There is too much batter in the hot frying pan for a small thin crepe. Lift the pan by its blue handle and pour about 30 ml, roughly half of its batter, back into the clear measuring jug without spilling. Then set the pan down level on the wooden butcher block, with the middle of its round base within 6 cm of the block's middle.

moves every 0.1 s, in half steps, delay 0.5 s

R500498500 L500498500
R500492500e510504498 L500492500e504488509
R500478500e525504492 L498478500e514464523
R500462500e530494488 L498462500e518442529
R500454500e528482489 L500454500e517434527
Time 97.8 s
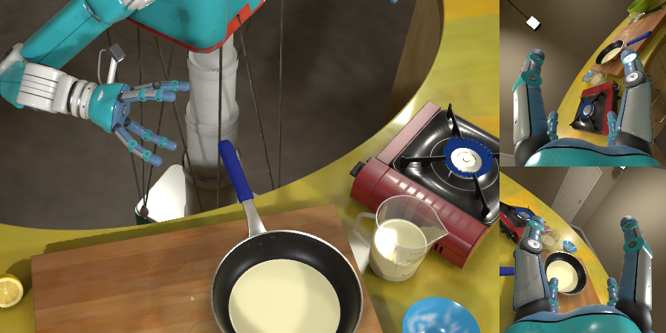C551 R476720447597508476475515404126t500427623i572500623m500572623r428500623e397760512 L586730565480508402402499520126t500573623i573500623m500427623r427500623e571773665

R500454500e527478491 L500454500e514436523
R500462500e526480496 L498462500e507444521
R500478500e522492497 L498476500e506460517
Re514504497 Le505482511
hold
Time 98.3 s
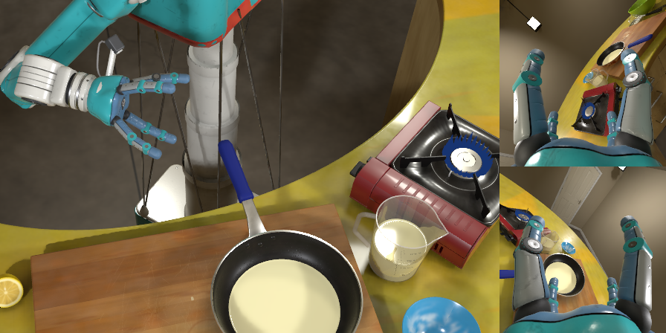C551 R476713447597508476475515404126t500427623i572500623m500572623r428500623e402758510 L586723565480508402402499520126t500573623i573500623m500427623r427500623e574762671

hold
hold
hold
Re487490505 L500498502
Re467474515
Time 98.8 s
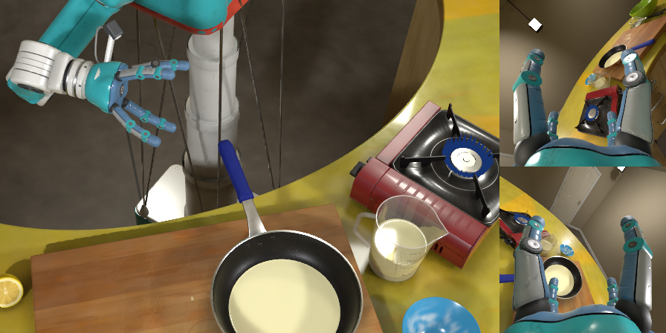C551 R476708447597508476475515404126t500427623i572500623m500572623r428500623e407756509 L586718565480508402402499520126t500573623i573500623m500427623r427500623e576753674

Re455464519
R497496503e453460518 L498498500
R499498502t500502500i498500500m500498500r502500500e457460517
R505510497502500500500t500511500i489500500m500489500r511500500e477478514
R512526491506502499500t500512500i488500500m500488500r512500500e501502510
R520546489509504496500t500510499i489500499m500489499r511500499e516522515
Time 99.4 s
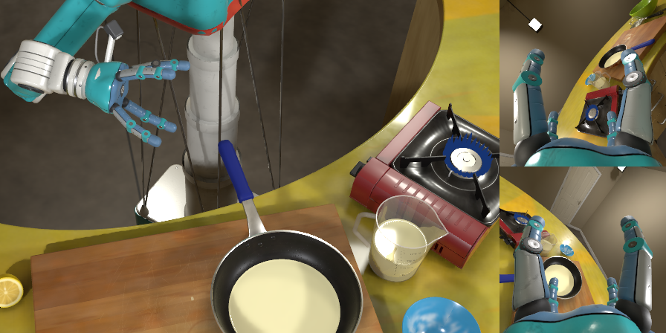C551 R476708447597508476475515404126t500427623i572500623m500572623r428500623e401751511 L586718565480508402402499520126t500573623i573500623m500427623r427500623e576753674

R526562489511506495500t500507499i490500499m500490499r510500499
R532576494514508497500t500506500i489500500m500489500r511500500
R533584500514508499500t500505500i489500500m500489500r511500500
R532588511515508500500t500506500i495500500m500495500r505500500
R530588521513510501500t500507500i495500500m500495500r505500500
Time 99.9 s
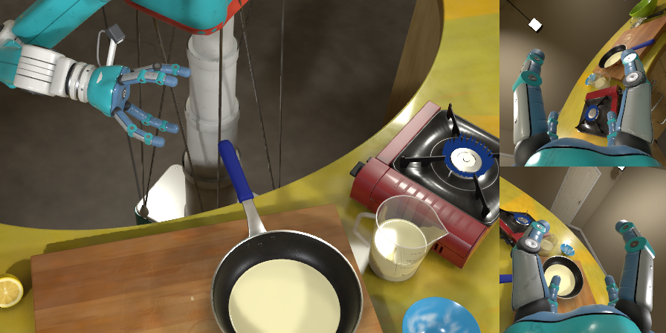C551 R478713446597508476474518405110t500438623i561500624m500561624r439500624e397748514 L586718565480508402402499520126t500573623i573500623m500427623r427500623e576753674

R529584532511510501500i499500500m500499500r501500500
R527582541511508501500i488500499m500488499r512500499
R525578549513508503500t500499500i498500500m500498500r502500500
R522572556513508503500t500499500i499500500m500499500r501500500
R519558559509508502500t500503500i504500500m500504500r496500500
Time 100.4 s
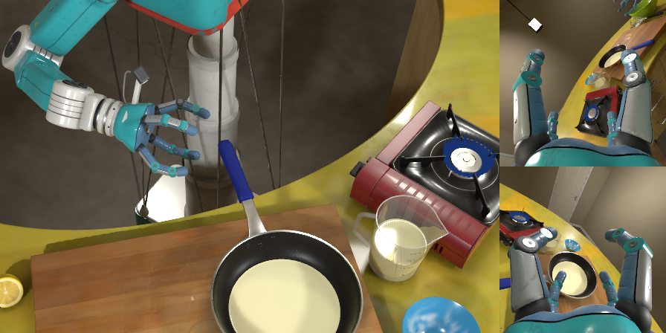C551 R486736446595509470468530410087t500448623i549500623m500548623r452500623e405757526 L586718565480508402402499520126t500573623i573500623m500427623r427500623e576753674

R517548558507508502500
R512534548507506502500
R509522537506504500500
R505512521
hold
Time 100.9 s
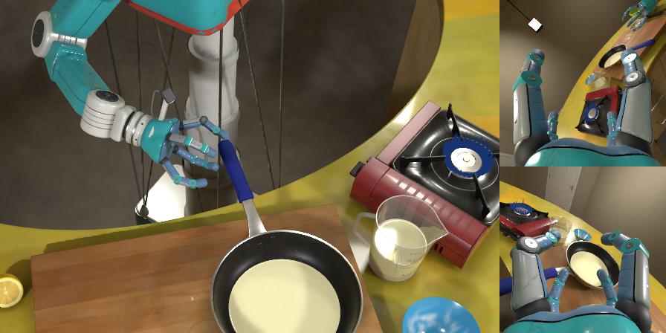C551 R493758459592515463460539417079t500451623i544500623m500544623r456500623e414760547 L586718565480508402402499520126t500573623i573500623m500427623r427500623e576753674

hold
hold
hold
hold
hold
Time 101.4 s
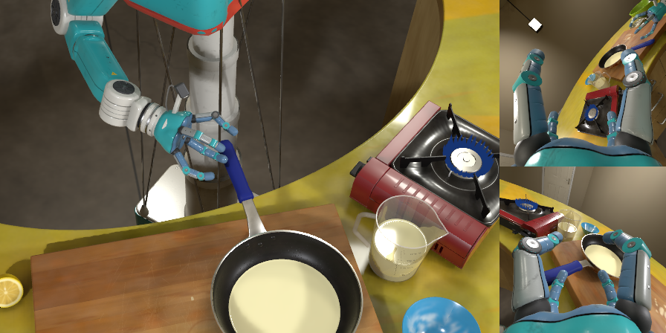C551 R496766470590517460457542420078t500454623i546500623m500546623r454500623e418758558 L586718565480508402402499520126t500573623i573500623m500427623r427500623e576753674

R498496500
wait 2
R501516504505500511500
R501534506510500522500
R509550504513502528500
R519560501513502528500
R530556497511500518500
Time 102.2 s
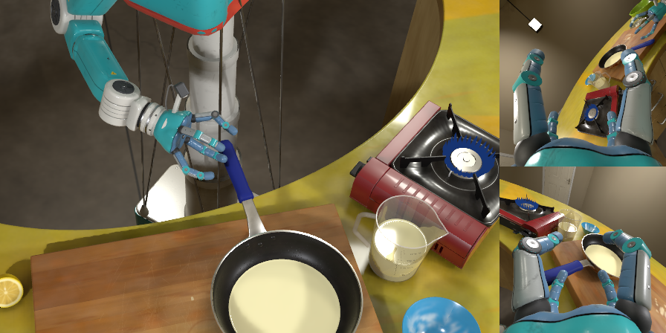C551 R496766470590517460457542420078t500454623i546500623m500546623r454500623e418757558 L586718565480508402402499520126t500573623i573500623m500427623r427500623e576753674

R540546494507500511500
R542532494
R540522496t500503500i497500500m500497500r503500500
R532514498t500505500i492500500m500492500r508500500
R524510498t500503500i497500500m500497500r503500500
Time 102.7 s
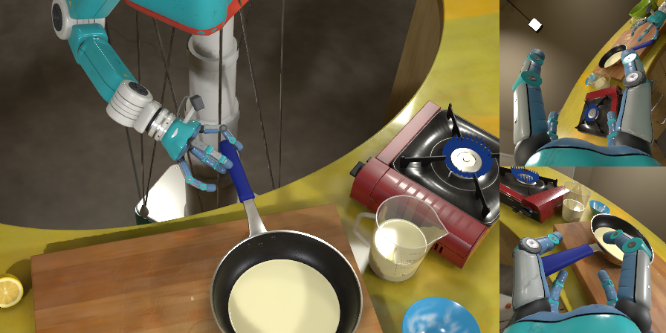C551 R499780470584539462447540425078t500454623i546500623m500546623r454500623e421760555 L586718565480508402402499520126t500573623i573500623m500427623r427500623e576753674

R516506498t500502500i498500500m500498500r501500500
R510502498t500510498i486500498m500486498r514500498
Rt500503500i498500500m500498500r503500500
Rt500507499i490500499m500490499r511500499
Rt500502501i498500501m500498501r502500501
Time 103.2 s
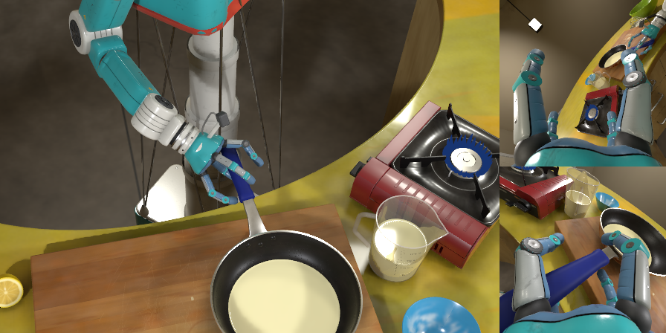C551 R509787469583542463446539425070t500458623i541500623m500541623r459500623e429765552 L586718565480508402402499520126t500573623i573500623m500427623r427500623e576753674

Rt500504501i496500501m500496501r504500501
Rt500504501i497500501m500496501r503500501
R500498502t500505500i496500500m500495500r504500500
Rt500506500i495500500m500494500r505500500
Rt500505500i495500500m500494500r505500500
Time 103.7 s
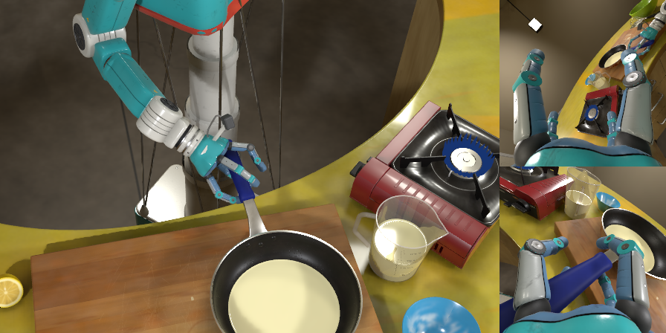C551 R510787469583542463446539425054t500466622i532500622m500533623r468500622e430766552 L586718565480508402402499520126t500573623i573500623m500427623r427500623e576753674

Rt500505500i495500500m500494499r505500500
Rt500505500i495500500m500493499r505500500
Rt500505500i495500500m500493499r505500500
Rt500505500i495500500m500493499r505500500
R500496500t500505500i495500500m500493499r505500500
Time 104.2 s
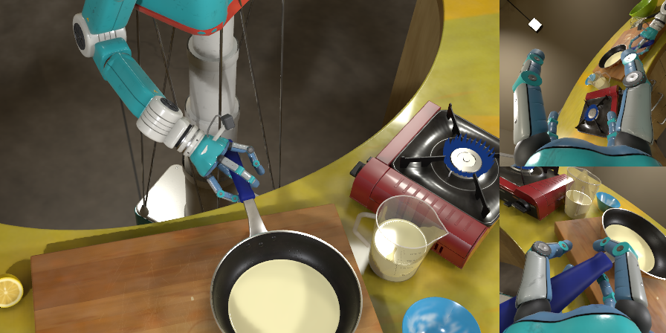C551 R510788469583542463446539425044t500473623i527500623m500530624r473500623e430766552 L586718565480508402402499520126t500573623i573500623m500427623r427500623e576753674

Rt500505500i495500500m500493499r505500500
Rt500505500i495500500m500492499r505500500
Rt500505500i499500500m500492499r505500500
Rt500505500m500491499r506500500
Rt500505500i500500499m500490498r506500500
